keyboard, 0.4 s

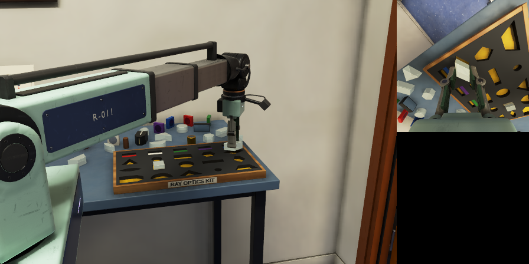R 99 404 1083, 0 100 0, -31 0 -95, 28. Base. Camera 462, -1 33 94, 100 2 0

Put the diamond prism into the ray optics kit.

> f4 q1 x28
